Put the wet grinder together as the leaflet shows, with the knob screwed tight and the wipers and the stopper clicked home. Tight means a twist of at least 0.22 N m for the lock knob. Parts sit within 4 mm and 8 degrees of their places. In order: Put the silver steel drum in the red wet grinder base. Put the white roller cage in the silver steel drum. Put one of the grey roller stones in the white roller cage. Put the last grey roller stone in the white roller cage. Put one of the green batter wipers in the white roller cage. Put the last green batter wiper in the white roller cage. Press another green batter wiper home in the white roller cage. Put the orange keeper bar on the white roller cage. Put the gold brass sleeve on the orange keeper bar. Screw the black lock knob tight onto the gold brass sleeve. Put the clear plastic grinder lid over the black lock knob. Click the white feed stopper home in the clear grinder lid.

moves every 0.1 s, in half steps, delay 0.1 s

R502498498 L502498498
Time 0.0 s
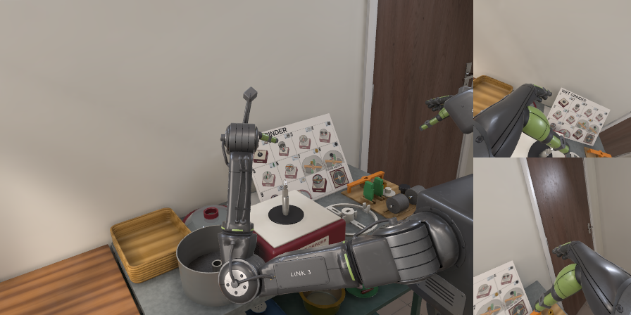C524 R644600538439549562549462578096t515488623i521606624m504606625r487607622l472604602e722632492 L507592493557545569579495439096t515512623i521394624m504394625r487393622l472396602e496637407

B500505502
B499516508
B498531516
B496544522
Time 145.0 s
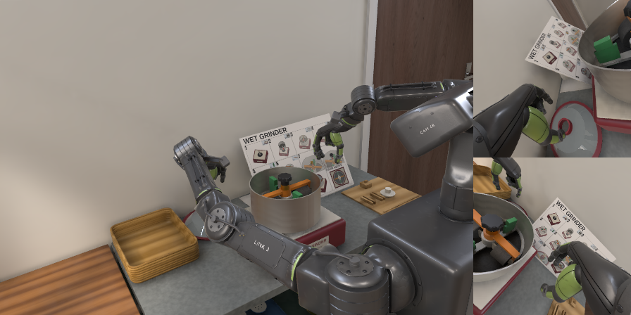C524 R567626526500600499433501575047t515516624i524578625m506578625r490540566l478540559e658577490 L474644523495598518455514412040t515491625i515416625m506456575r490460566l478461560e489618427

R582548544500478500500e566560498 L492528513515512532500
R582548544500478500500e560554493 L492526513515512532500
R582548544500478500500e551550490 L492528513513510532500
R580550544500478500500e541548492 L490528514515510534500
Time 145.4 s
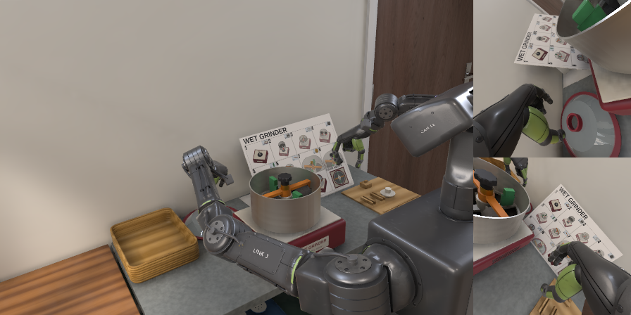C524 R585637536500600499422501562047t515516624i524578625m506578625r490540566l479539560e673589489 L471650527474592530444511418040t515491625i515416625m506456575r490460566l478461560e488625425

R578552545502478500500e531544493 L492530511515512534500
R578552545502478500500e527540492 L492532511513512532500
R577554543500478500500e517534495 L490538514513510530500
R577554543500478500500 L490544514512510528500
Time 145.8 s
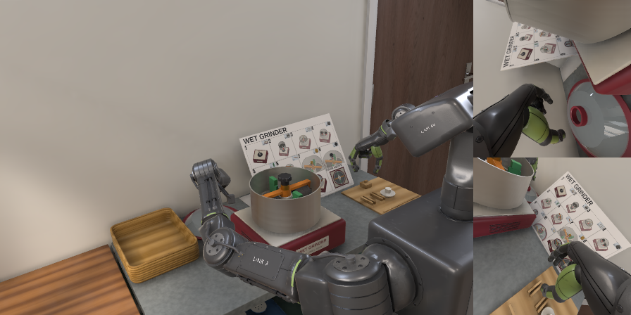C524 R603649546500600499413500549047t515516624i524578625m506578625r490540566l479539560e681599487 L469657531455579542435504424040t515491625i515416625m506456575r490460566l478461560e487632422

R575554543502482500500 L491542509509508519500
R571552540502486500500 L493534505505504509500
R560544533 L498520500
R548536525 L500510498
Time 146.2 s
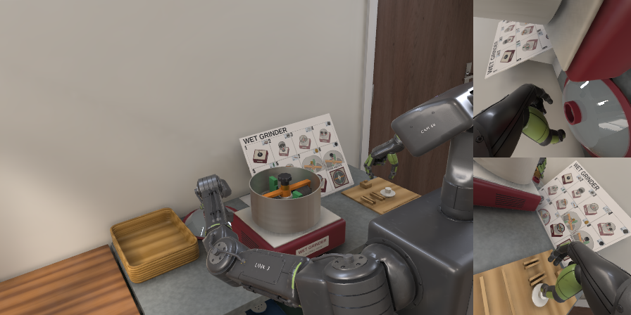C524 R620661556499600498407500537047t515516624i524578625m506578625r490540566l479539560e683606487 L467665534447568550431499428040t515491625i515416625m506456575r490460566l478461560e489638421

R531524516502498498500 L500502498
R517514507
R504506501
R500504498
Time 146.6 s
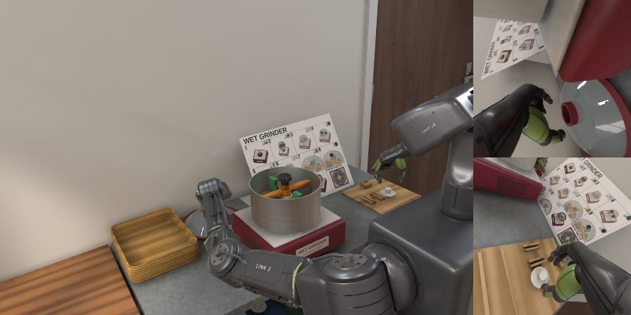C524 R628668560500600499406500535047t515516624i524578625m506578625r490540566l479539560e682609488 L467667534447568550431499428040t515491625i515416625m506456575r490460566l478461560e489639421

R500504498
R500504498
hold
R498500498
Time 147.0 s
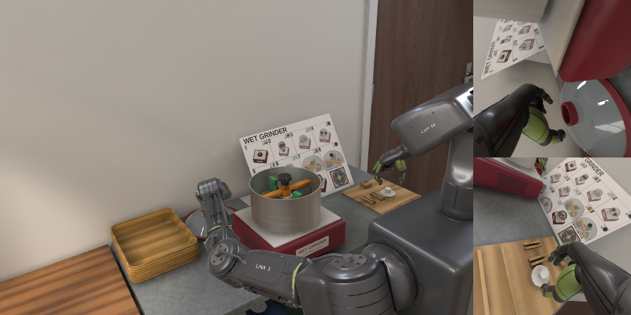C524 R628669560500600499406500535047t515516624i524578625m506578625r490540566l479539560e682609488 L467667534447568550431499428040t515491625i515416625m506456575r490460566l478461560e489639421

hold
R499498496
hold
hold
L499498496
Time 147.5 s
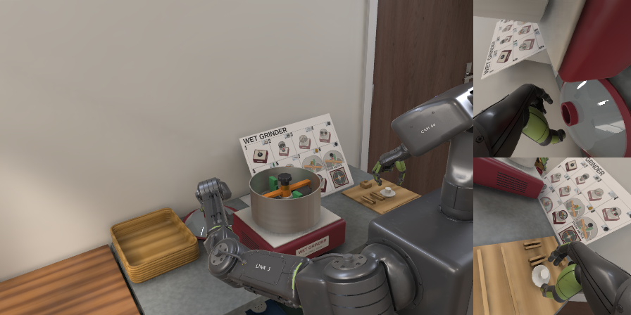C524 R628670560500600499406500535047t515516624i524578625m506578625r490540566l479539560e682609488 L467667534447568550431499428040t515491625i515416625m506456575r490460566l478461560e489639421

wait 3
R499496496
R497496494
R497496494
hold
hold
R500510498t500505500i500495500m500495500 L497512496
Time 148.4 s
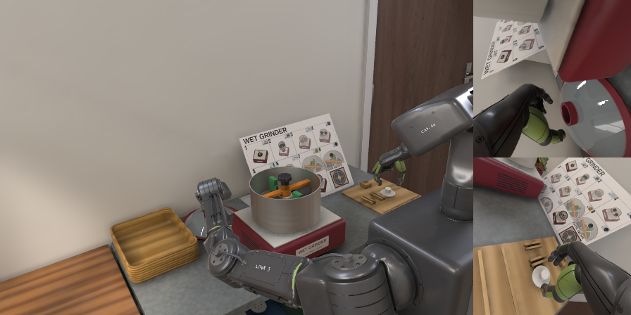C524 R627670560500600499406500535047t515516624i524578625m506578625r490540566l479539560e682609488 L467667534447568550431499428040t515491625i515416625m506456575r490460566l478461560e489639421

R500524498 L495526497500498500500
R500528498i500495500e491506507 L497530496
R500522498t501502500i500498500e493502505 L497526496
R497514496t501510499i499495499m500495499r500500498l500500498 L497518496
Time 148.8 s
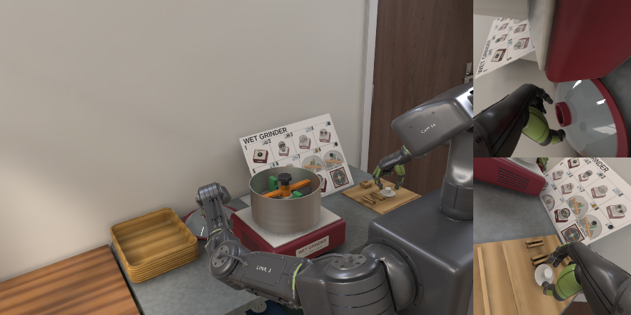C524 R628674560500600499406501535038t515520624i524573625m506573625r490540566l479539560e682610488 L466672534446568550431499427040t515491625i515416625m506456575r490460566l478461560e490640421

R497508496500500500500t500503500i500498500m500498500r499500500l500501500 L499510496
Rt501511498i499494499m500494499r500501498l500501498
Rt500496501i500503501m500502501r500500501l500500501
hold
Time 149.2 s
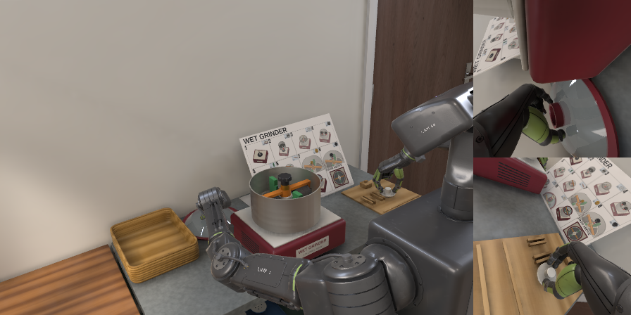C524 R627677560500600499406501535027t515526623i523569625m506569625r490540565l479540559e681611489 L466675534446568550431499427040t515491625i515416625m506456575r490460566l478461560e491642421

Ri501504500
hold
hold
Rt500506500i500496500m500494500 Lt500494500i500505500
hold
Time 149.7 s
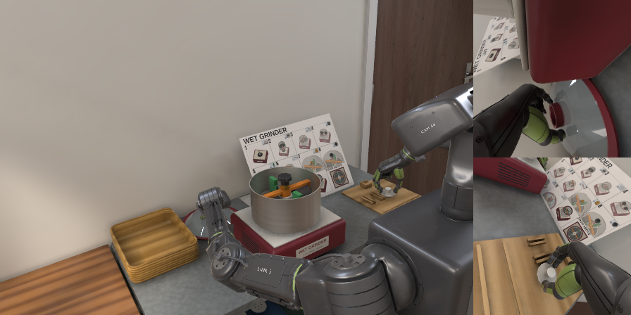C524 R627677560500600499406501535034t515522625i524572625m506572626r490540566l479539559e681611489 L466675534446568550431499427040t515491625i515416625m506456575r490460566l478461560e491642421

Rt500506500i500496501m500494500 Lt500495500i500505500
Rt500505500i500496500m500494500 Lt500496500i500505500
Rt500505500i500495500m500494500 Li500505500
Rt500504500i500494500m500494500 Lt500501500i500501500
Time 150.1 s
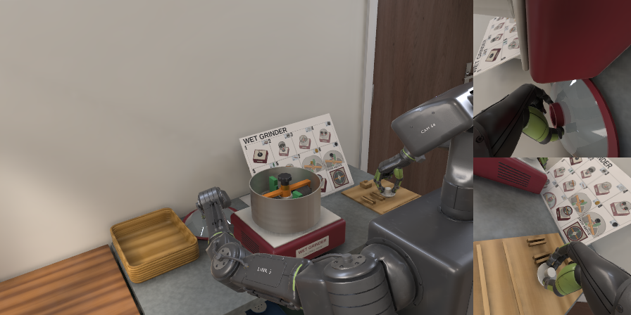C524 R627677560500600499406501535021t515529625i524567626m506564626r490540566l479539559e681611489 L466675534446568550431499427031t515485625i515421625m506456575r490460566l478461560e491642421

Rt499500500i500495500m500499500 Lt500494499i500506499m500500499r500500499l501500499
Ri500494500 Lt501487498i501513498m500500497r500500497l501500497
Ri500494500 Lt501483497i502517497
Ri500494499 Lm500500497r500500497l501500497
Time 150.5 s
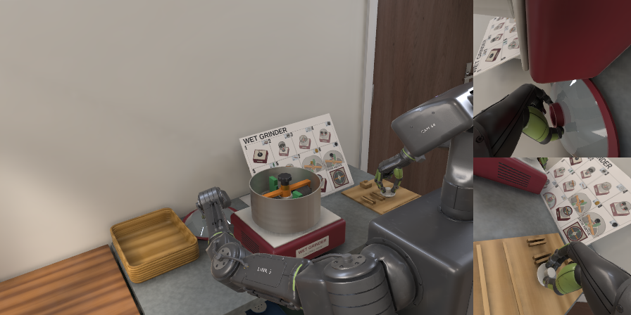C524 R627677560500600499406500535016t515530625i524561626m506562626r490540566l479539559e681611489 L466675534446568550431499427030t515484624i515423625m506456574r490460566l479461559e491642421

Rt501507498i499498499m500497498 Lt501482497i502518497m500500497r500500497l501500497
Rt502514496i498497498m500494497r500501498l500500498 Lm500500497r500500497
R500498498r500500497l501500497 Lm500500497r500500497l500500498
Rt501513497i499494498m500494498r500500497 Lm500500497r500500497l500500498
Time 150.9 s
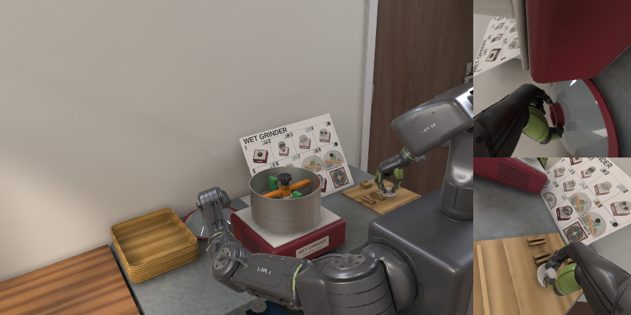C524 R627677560500600499406501535014t515531624i524558626m506561625r490540565l479539559e681611489 L466675534446568550431499427029t515483624i516424625m506456569r491460561l480461555e491642421

R497486496r500500497l501501497 L498490498
R497468496r500500497 L496474503m500500497r499499498l500499498
R486444490500498500500t501513496m500493497r500500497l500500498 L499448504
R471424480500496500500r500500497l500500498 L502422500m500500497
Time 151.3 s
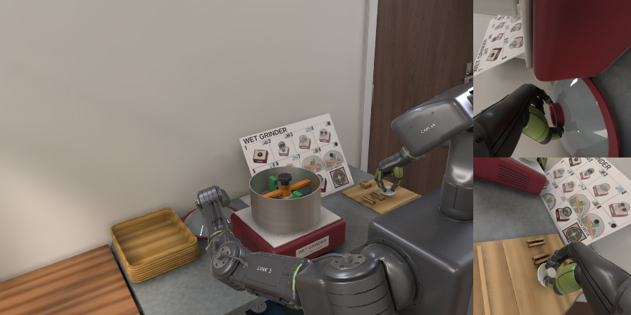C524 R627674560500600499406501535013t515532625i524558625m506561625r490540561l479540555e682610488 L465673535446568550431499427029t515483624i516424625m506456566r490460558l479460553e491640422

R455414471500492500500 L505400495m500499498r500499499l500499499
R446414466500488500500r500501497l500501498e488466504 L509390491
R440418463500484500500 L512388488
R437422461500484500500 L518390487r500499499l500499499
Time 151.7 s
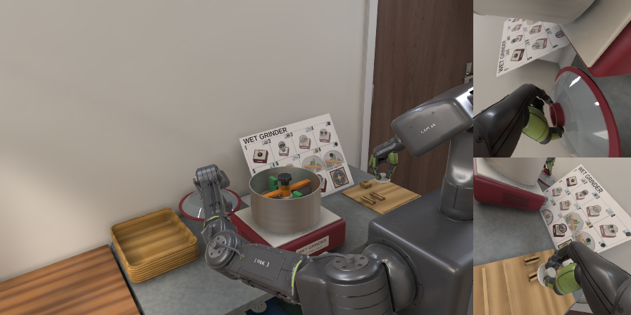C524 R618657555500600499404500529013t515532624i524558625m506561625r490540558l479540553e682604488 L466654535446568550431499427029t515483624i516424625m506455563r490459557l478459551e488633422

R435426459500484500500r499501499l500501499 L524392486
R433428458500484500500 L531394481e492448503
R431428458500484500500 L539398476e491452495
R429428458500486502500r500502499 L548404470
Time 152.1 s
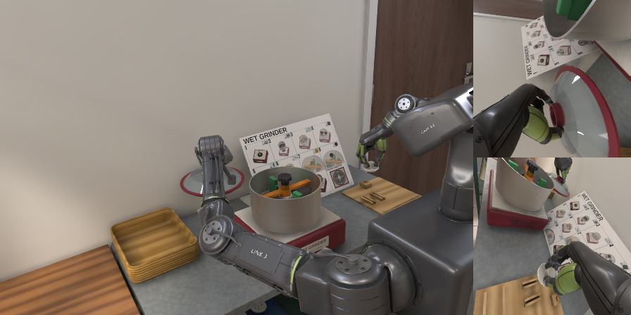C524 R604642547501600499402501517013t515532624i524558625m506561625r490542557l478541551e677598490 L472630532446568550431499427029t515483624i516424625m506455563r490458556l478458551e486622423

R430432456498486500500 L561416464
R430432456498484500500 L573426458
R429434456500484500500e449462510 L580442455
R428436454500486502500e448458506 L587458450
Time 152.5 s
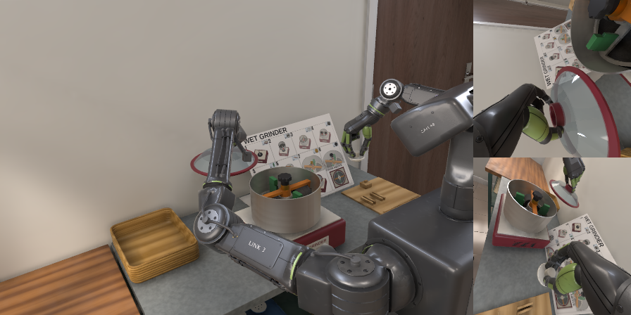C524 R589627538500600498400500506013t515532624i524559625m506561625r490543556l478542551e668591493 L484612525446568550431499427029t515483624i516424625m506455563r490458556l478458551e484615422

R433442458500490502500 L591478448
R442450462500494500500 L595496447
R455462471500496500500 L595510449
R471476480 L593522449
